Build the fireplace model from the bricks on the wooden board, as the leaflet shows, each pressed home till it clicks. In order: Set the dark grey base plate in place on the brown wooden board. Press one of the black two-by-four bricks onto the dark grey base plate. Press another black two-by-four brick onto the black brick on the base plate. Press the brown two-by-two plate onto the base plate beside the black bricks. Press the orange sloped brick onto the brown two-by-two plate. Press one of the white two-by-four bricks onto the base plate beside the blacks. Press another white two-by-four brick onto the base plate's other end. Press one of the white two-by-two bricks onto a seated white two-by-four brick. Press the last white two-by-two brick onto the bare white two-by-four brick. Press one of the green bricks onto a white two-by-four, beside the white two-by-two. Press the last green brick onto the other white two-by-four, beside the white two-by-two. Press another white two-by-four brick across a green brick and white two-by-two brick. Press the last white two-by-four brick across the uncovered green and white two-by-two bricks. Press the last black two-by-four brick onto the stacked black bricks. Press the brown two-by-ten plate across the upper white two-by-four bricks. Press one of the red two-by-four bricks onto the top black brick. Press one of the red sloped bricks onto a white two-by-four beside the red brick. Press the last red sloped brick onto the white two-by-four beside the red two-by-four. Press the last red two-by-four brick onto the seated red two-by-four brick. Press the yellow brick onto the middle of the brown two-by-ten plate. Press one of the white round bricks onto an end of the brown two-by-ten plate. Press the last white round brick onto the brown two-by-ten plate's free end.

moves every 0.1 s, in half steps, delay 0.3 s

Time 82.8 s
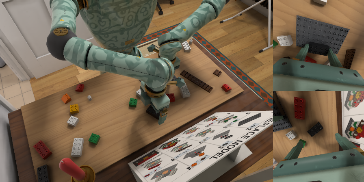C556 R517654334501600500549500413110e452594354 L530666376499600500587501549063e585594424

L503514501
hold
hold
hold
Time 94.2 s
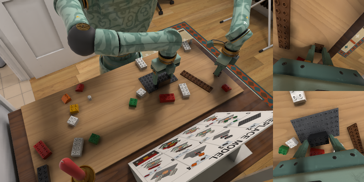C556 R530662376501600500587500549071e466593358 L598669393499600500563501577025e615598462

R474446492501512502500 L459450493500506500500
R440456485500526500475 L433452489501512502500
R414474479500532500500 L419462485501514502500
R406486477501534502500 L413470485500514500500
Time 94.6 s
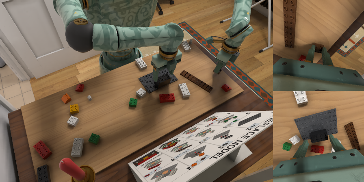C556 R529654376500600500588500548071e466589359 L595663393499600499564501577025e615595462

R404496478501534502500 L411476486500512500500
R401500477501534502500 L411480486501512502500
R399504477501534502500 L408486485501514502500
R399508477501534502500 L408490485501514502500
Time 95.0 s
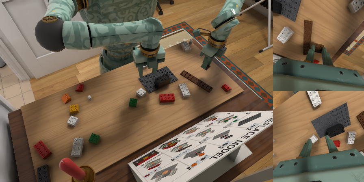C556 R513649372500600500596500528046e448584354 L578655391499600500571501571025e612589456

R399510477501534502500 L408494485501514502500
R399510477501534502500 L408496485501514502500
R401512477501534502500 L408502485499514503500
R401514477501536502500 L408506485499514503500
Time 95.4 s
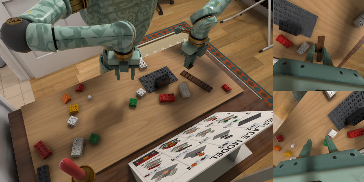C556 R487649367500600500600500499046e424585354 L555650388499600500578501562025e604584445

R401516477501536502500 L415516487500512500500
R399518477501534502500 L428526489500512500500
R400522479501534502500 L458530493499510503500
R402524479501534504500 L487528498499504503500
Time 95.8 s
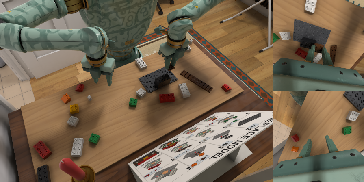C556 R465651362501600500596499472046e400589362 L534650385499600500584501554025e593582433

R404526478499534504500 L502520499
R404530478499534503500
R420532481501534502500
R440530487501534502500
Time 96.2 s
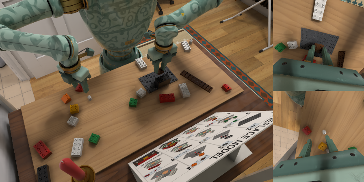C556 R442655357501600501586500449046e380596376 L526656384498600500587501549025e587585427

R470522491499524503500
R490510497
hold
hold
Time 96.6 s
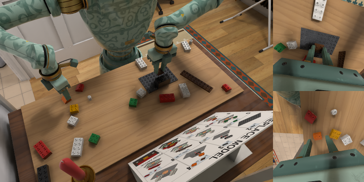C556 R426661354501600500570500429046e369602390 L526656384498600500587501549025e587586427

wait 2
R506502498
L504502501
hold
L504504499
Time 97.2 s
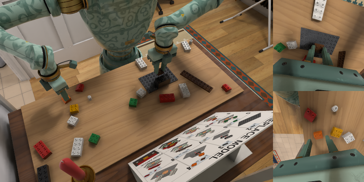C556 R426661354500600500569500428046e368602391 L526656384498600500587501549025e587586427

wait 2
R506512500500498500500 L502538499
R507522502 L500568500
R506526500 L501554497
R504524501 L505524496
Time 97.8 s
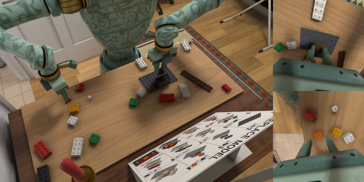C556 R426661353500600500569500428046e369602391 L526656384498600500587501549025e587586427

R503522501 L503512497
R504520499 L504514499
R503514497 L504520499
R504506499 L504526499
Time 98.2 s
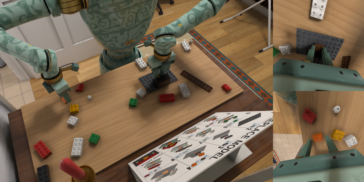C556 R426666354500600500570500428046e369602391 L526666384498600500587501549025e586592426

L504524499
hold
L504514499
L504506499
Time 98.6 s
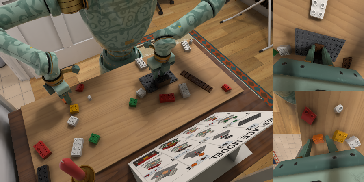C556 R426668354500600500570500428046e369602391 L526668383498600500587502550025e586593425

hold
hold
hold
hold
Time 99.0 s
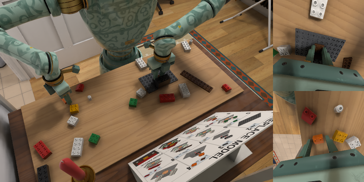C556 R426668354500600500570500428046e369602391 L526668383498600500587501549025e586593425

L504504499
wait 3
L503504501500500500510
L503504501500500500508
R504502499 L504502499
R504486499 L507486502
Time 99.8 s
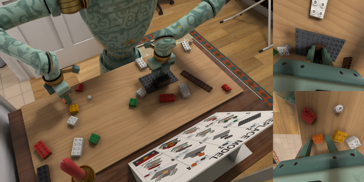C556 R426668354500600500570500428046e369602391 L526668383498600500587501549025e586593425

R504468499 L512466504
R504468501500512500500 L525454517500512500500
R504476499500530500500 L542454530502526499500
R504488499500556500500 L555464538503532501500
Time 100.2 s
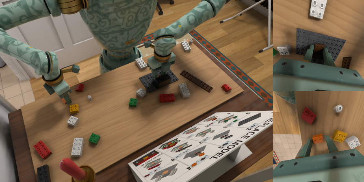C556 R426667354500600500570500428046e369602391 L527666384499600500587501549033e587592426

R504498499500582500500 L561472543503534501500
R506502498500594500500 L564480546502536499500
R506502498500596500500 L564486546502536499500
R504502499501598502500e488512527 L565492548502534499500
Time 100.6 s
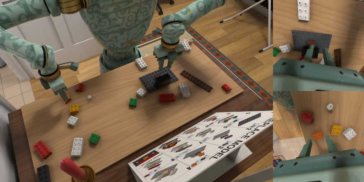C556 R426661354501600500551499414046e368602392 L534656390498600500594502535033e595587434

R504502501501598502500 L565498548502534499500
R504502499500598500500 L567504547502536499500
R504504499500598500500 L566510545502536499500
R504504499500596500500e488514527 L555516538502534499500
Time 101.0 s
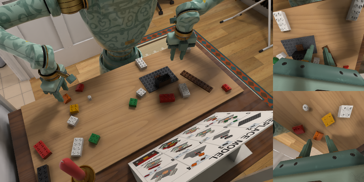C556 R426661354500600500480500402046e368602391 L548652400499600500600501509033e606587447

R504502499501596502500 L539522527502534499500
R504502499501598502500 L524518513502522499500
R504502499498598501500 L510508503500508500500
R504502499498598501500
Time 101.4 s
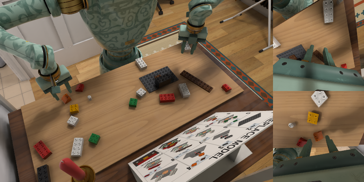C556 R426661354501600500419500442046e368603392 L561653410499600500598501482033e615591462

R504502499501598502500e488516525 Le490484476
R506504498501596502500 L504504499
R506504498500594500500
R504504501500564500500
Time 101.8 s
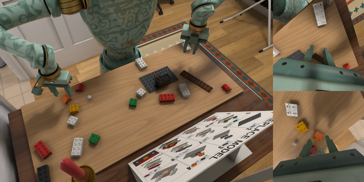C556 R426661354500600499401500513046e368603392 L563654412500600500596500472033e616593465

R504502499500526500500
hold
hold
R504522499
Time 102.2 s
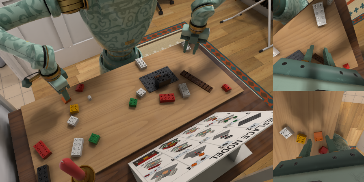C556 R426661354500600500429500570046e368603391 L563655412500600500596500472033e616593465

R504540499502500499500
R504538499
R506524498
R506512498
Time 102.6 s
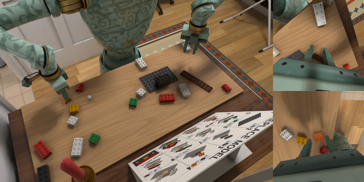C556 R426663354500600500430500572046e368603391 L563654412500600500596500472033e616593465

hold
hold
R504502499500500500460
R504502499500500500460
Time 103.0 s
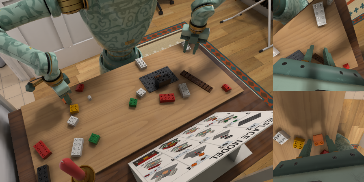C556 R426668354500600501430500572046e369604391 L563654412500600500596500472033e616593465

R504502499500500500460
hold
R506498498
R511474501
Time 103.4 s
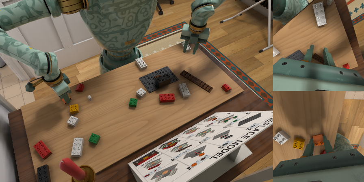C556 R426668354500600500430500572030e369604391 L563654412500600500596500472033e616593465

R518452502500494500500
R515466501500456500500
R508492499501416502500
R504502499500400500500
R504502499500398500500
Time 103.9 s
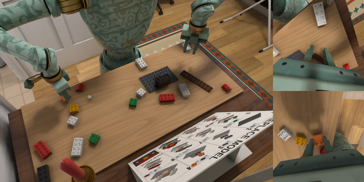C556 R427662354501600500429500571030e369603391 L563654412500600500596500472033e616593465

R504502499500398500500
R504502499502398499500e486510528
R504502499502398499500
R504504499500396500500
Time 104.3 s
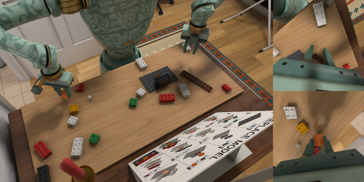C556 R428661354500600500402500517030e369602390 L563655412500600501596500472033e616593465

R504502499500396500500
R504502499500398500500
R504502499500398500500e486510526 Le490486478
R504502499502396499500
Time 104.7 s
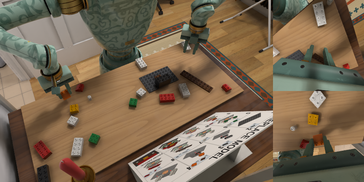C556 R428661354500600500424500435030e369602390 L563654412500600500596500472033e616593465

R504502499502396499500
R504504499500398500500
R504502499500398500500
R511498502500400500500
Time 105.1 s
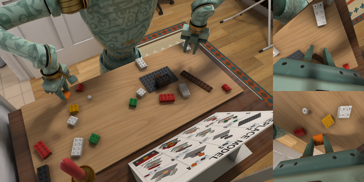C556 R428661354500600500493500400030e369602390 L563654412500600500596500472033e616593465

R546486512500424500500
R583474520501450502500
R601472525503462501500
R605476528502464499500e542478450
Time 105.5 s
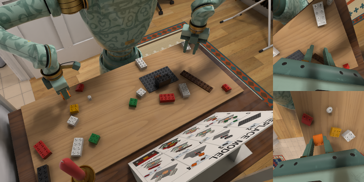C556 R428661354500600499565499424030e369601390 L563654412500600500596500472033e616593465

R605480530501462497500e547470452
R605482528501462497500e558472455
R606486527502464499500
R606488527502464499500
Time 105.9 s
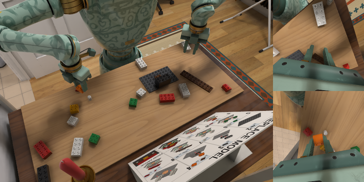C556 R448655360499600500587501451030e382597374 L563655412500600501596500472033e616593465

R606490527500464500500
R606490527499464498500
R606492527501464497500
R606496527501464497500
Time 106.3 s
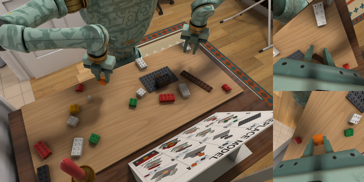C556 R470651367499600500598501478030e403590360 L563654412500600500596500472033e616593465

R608498526502464499500
R608500526500464500500
R608506526499464498500
R606510525501464497500
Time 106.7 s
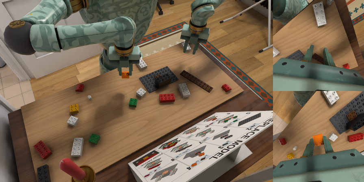C556 R493648374499600500600501506030e429587353 L563654412500600501596500472033e616593465

R596518522501462497500
R582528516499466498500
R549532507499480498500
R518528498
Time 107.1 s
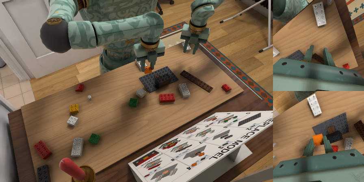C556 R515649380499600500594501534030e453586355 L563654412500600501596500472033e616593465

R505518496
R503508497500500500500
R503504497
hold
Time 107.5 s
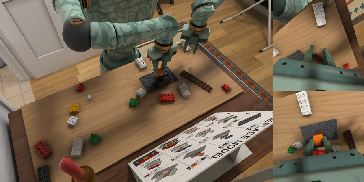C556 R526654383500600500587500550030e464589358 L563655412500600500596500472033e616593465

hold
hold
R508502499500502500500
R511508502500504500500
R510534503
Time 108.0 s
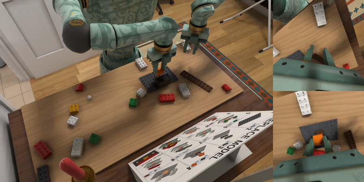C556 R526655383500600500587500550030e464589358 L563654412500600500596500472033e616593465

R506556498
R507544496
R506520494
R505512496
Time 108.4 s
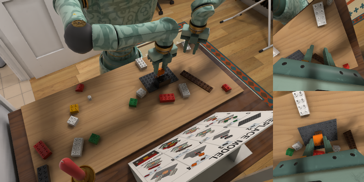C556 R527658384500600500588500548030e465591358 L563654412500600500596500472033e616593465

R503514497
R504520499
R504524499
R504524499501500502500
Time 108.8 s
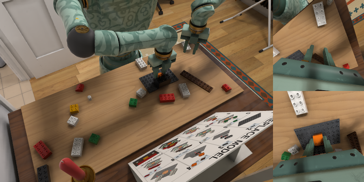C556 R527664383500600500588500548030e465595358 L563654412500600500596500472033e616593465

hold
R504514499
R504508499
R504506499
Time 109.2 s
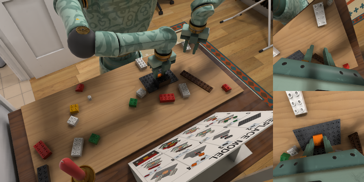C556 R527665383501600500588500548030e466596358 L563654412500600500596500472033e616593465

hold
hold
R504506499501500502510
R504506499501500502509
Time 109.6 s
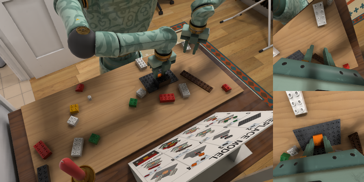C556 R527665383500600500588500548030e466596358 L563655412500600500596500472033e616593465

hold
hold
R502486499 L493502511501508502540
R500456500 L477498531501524502540
R477442508500508500500 L474496534500544500528
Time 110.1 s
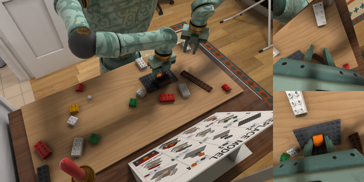C556 R527665383500600500588500548039e466596358 L563655412500600500596500472033e616593465

R444450521500524500500 L487498517500566500500
R442468522500546500539 L499502503503580501500e492512471
R472488510501570502500 L503504497503584501500
R496500501501584502500 L490514514501572502500
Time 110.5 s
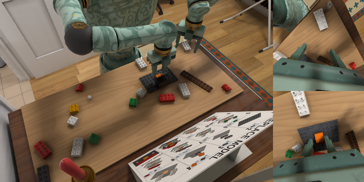C556 R525657384500600500589500546039e463591357 L559653418500600500589500455078e616593466

R504504499501586502500 L465528546501554502500
R502504499501586502500 L454536558501542502500
R504504499500586500500 L465540546500536500500
R481506506500576500500 L482532527503528501500
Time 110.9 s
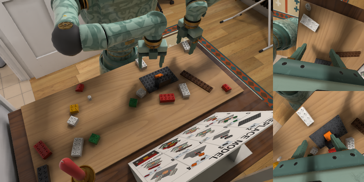C556 R517652387500600500600500499078e457590355 L557654419500600501549501413078e616598466

R442510522500556500500 L495516510
R412516534501542502500e405530482 L500506500500502500500
R405526537501538502500
R420534532501536502500
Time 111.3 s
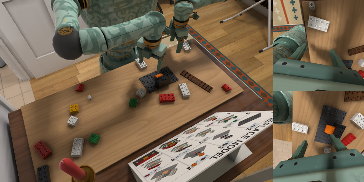C556 R515653388500600500580500440078e455594354 L549661430500600501522501403078e616604465

R441538524501536502500 L504504499501500502500
R465530514501528502500
R487514505
hold
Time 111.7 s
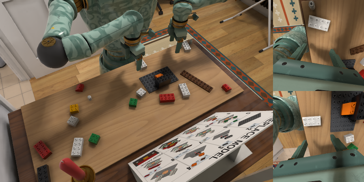C556 R495657395500600500558500419078e442601352 L549661430500600501521501402078e616604465

R504504499500500500500
hold
hold
R504502499
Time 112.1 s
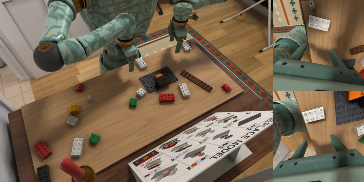C556 R490661397500600500547500412078e438604352 L549661430500600502521501402078e616604465

B500501500
B501510500
B502524499
B503536498
B503540499
B502535499
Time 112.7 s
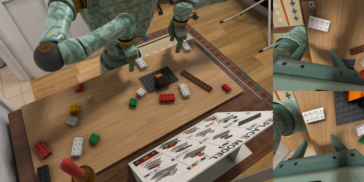C556 R491661398501600500547500412078e439604353 L550661430500600502521502402078e617604465

L501502496 B501521499
hold
hold
hold
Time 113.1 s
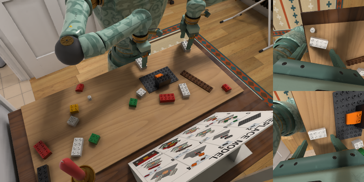C556 R506661405500600500547500412078e453604360 L565662437500600501521501402078e632604472

hold
hold
hold
hold
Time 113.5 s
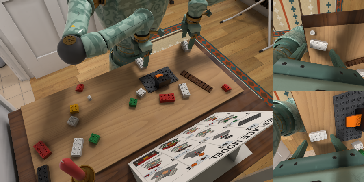C556 R507661405500600500547500412078e454604360 L566661438500600502521502402078e633604472

R504522501 L506504500
R504542501
R503538501 L504504499
R504524499
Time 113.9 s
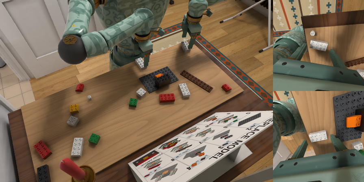C556 R507661405500600500547500412078e455604360 L566661438500600502521502402078e633604472

R504514499
R504506499
hold
R504502499498500501460
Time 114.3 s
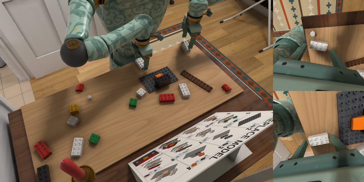C556 R507668406500600500547500412078e455609361 L566661438500600502521502402078e633604473

R504502499498500501460
R502502499500500500460
R502504499501500502490
R504500499501500502490
